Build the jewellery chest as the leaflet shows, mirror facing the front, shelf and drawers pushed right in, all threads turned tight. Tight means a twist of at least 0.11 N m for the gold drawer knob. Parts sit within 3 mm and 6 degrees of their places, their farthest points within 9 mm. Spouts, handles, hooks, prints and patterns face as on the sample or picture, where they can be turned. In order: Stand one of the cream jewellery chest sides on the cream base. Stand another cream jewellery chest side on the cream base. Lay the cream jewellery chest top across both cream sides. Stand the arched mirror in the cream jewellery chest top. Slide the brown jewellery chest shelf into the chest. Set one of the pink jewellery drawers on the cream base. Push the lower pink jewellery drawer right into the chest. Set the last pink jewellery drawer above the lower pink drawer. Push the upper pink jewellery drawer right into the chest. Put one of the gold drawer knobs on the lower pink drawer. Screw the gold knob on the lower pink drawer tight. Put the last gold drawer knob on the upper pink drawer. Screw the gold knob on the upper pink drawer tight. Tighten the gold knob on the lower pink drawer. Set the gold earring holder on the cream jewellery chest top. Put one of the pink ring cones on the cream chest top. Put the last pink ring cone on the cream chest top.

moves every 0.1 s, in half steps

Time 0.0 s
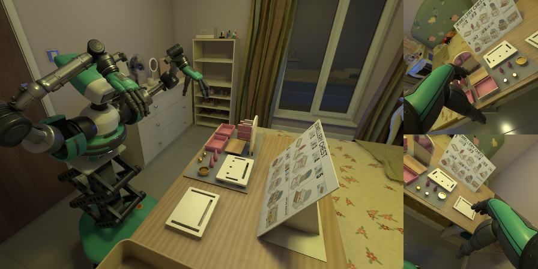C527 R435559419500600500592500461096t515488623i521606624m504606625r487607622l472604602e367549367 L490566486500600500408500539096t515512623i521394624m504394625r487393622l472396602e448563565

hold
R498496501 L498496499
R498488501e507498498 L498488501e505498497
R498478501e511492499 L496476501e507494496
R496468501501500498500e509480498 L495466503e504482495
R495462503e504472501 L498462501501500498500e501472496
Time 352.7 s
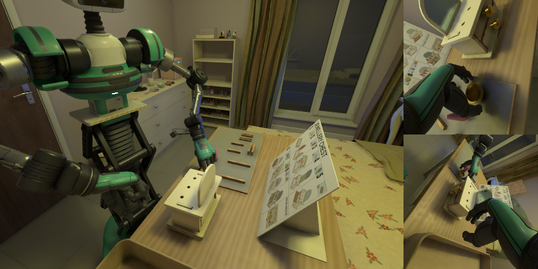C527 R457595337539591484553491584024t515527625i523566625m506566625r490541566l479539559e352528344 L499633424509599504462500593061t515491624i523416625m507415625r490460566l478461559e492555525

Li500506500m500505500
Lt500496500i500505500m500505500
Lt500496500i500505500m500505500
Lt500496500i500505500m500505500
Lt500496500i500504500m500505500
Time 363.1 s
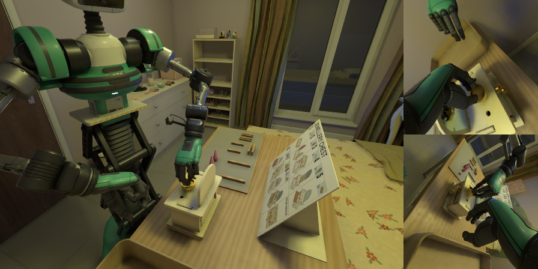C527 R457594337539591484553491584024t515527625i523566625m506566625r490541566l479539559e352556355 L485604376510599496538500592012t515467625i524441625m506440626r490460566l479461560e499547483

Lt501494498i499504499m500505498l500500499
Lt500498500i500501500m500501500l501500500
hold
Ll500500501
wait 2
L500502500
L500504500500502500500
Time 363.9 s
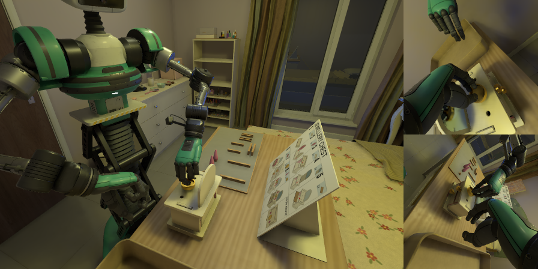C527 R457594337539591484553491584024t515527625i523566625m506566625r490541566l479539559e352556355 L485605376510599496538500592009t515465625i524442625m506441626r490460566l479461560e499547483

L501506502502502501500
L501506502
hold
L500504500499502502500
L500504500
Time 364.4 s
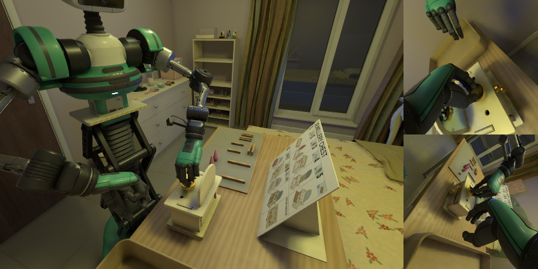C527 R457594337539591484553491584024t515527625i523566625m506566625r490541566l479539559e352556355 L485606377509600496539500592009t515465625i524442625m506441626r490460566l479461560e498548483

L500508500
L500512500
L499516502
L499518502
L501522502t500501500i500499500m500499500
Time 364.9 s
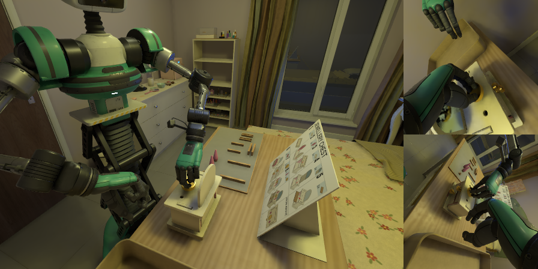C527 R457594337539591484553491584024t515527625i523566625m506566625r490541566l479539559e352556355 L485608377509600496540500592006t515464625i524443625m506443625r490460566l479461560e498549483

L501524502
L501524502
L503526503t501501500i501497501
Lm500496502
Li501496501m500495502
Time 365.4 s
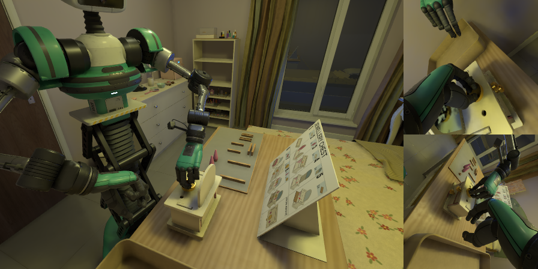C527 R456594337540590484553491584024t515527625i523566625m506566625r490541566l479539559e352556355 L485609377509599495540501592005t515464624i523444625m506444624r490460566l479461560e497550483

hold
Li501495501m500494502
L501526502m500494503
Lt501502500m500493503
L501524502i501495502
L501520502i501494502m500492504
L502508501t501499500i500497501m500497502l500500499
L500490500502500499500t501494499i500500499m500500501r500499498l500500498
L501474498t501490497i500503499m500503499r500500497l501500497e508484502
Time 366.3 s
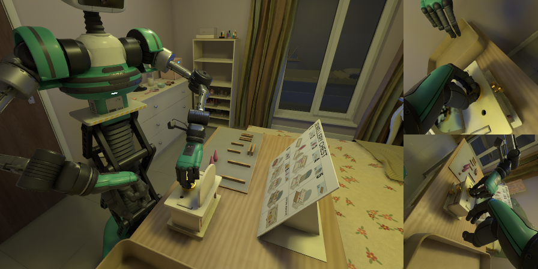C527 R457594337539591484553491584024t515527625i523566625m506566625r490541566l479539559e352556355 L485609377509600495540501592005t515462623i523442625m506443625r490460565l478461559e498550484

L501464498498500499500t500502501i501499501m500499501r500500501l501500501e510480503
L500470500t499506502m500498501
hold
hold
hold
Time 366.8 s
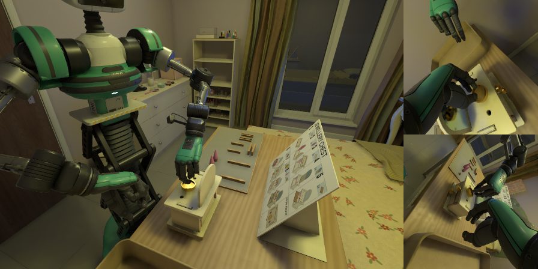C527 R457594337539591484553491584024t515527625i523566625m506566625r490541566l479539559e352556355 L485604377509599495540501592007t515464624i524442626m506442626r490460566l479461560e499547484

hold
L500498500
L499498504t500502500i500498500m500497500
L502496515500494500500t500508500i500493500m500492500
L504496532501488498500t500513500i500487500m500487500
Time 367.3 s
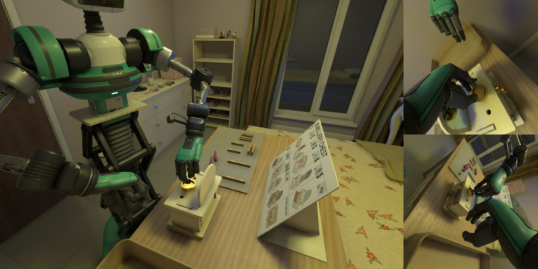C527 R457594337539591484553491584024t515527625i523566625m506566625r490541566l479539559e352556355 L486603378509599495538501592013t515467624i524439626m506439625r490460566l479461560e499547485

L507492556501480498500t500512500m500489500
L512490578501472498500
L520492593501466498500
L525500598501462498500
L532510596501462498500
